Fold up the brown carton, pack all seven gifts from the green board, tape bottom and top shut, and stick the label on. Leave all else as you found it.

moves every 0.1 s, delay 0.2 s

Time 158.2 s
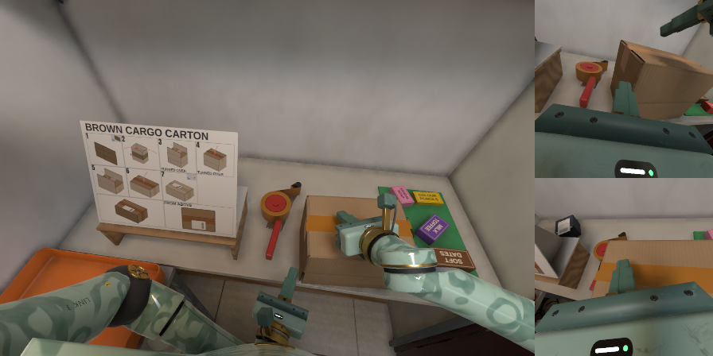C548 R545625326481552583598501521000e616589240 L511649304537508593593497463000e433609279 E505549

R559498470512500503500 L501500507
R558499470511500503500 L500500507
R558500471511500503500 L499500508
R557500472512500503500 L500500508
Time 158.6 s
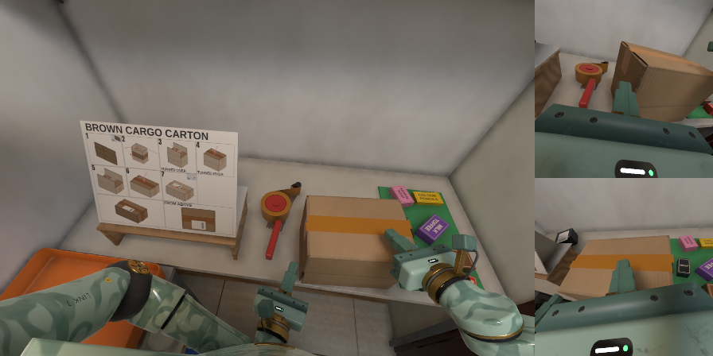C548 R570625313480537591598501521000e628567223 L511649308537508593593497463000e433608281 E505549

R552504475512500503500 L500500509
R542511482511500504500 L500499508
R528524493510500503500 L500499508
R514537505510501502500 L500500507
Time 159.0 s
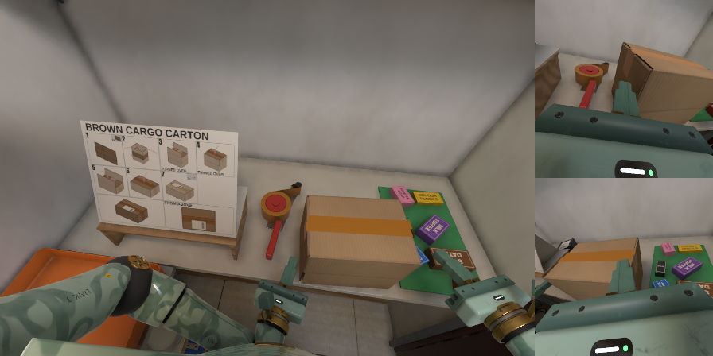C548 R589626303478524595598502522000e631555221 L511649311537508593593497463000e433607282 E505549

R501548516509501502500 L500500508
R493551520507500502500 L500499507
R492534514 L500499505
R496513506 L500500502
